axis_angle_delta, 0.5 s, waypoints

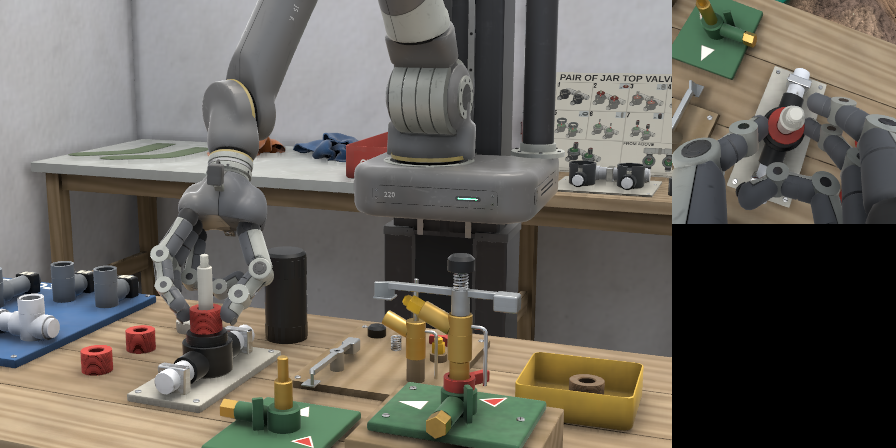R 583 -134 94, 58 11 -81, 25 -97 5, 34, tips 0 -28 176, 30 32 178, 0 29 181, -30 -25 119. Camera 1680 459 456, -91 -35 -21, -36 93 -1

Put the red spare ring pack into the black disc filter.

position: 0.0 0.1 -0.4; rotation: -0.13 -0.73 -0.67 0.1; gripper: 3.9; thumb: 0.0 -1.6 0.0; index: 0.0 0.0 0.1; middle: 0.0 1.0 0.0; ring: 0.0 0.0 0.0
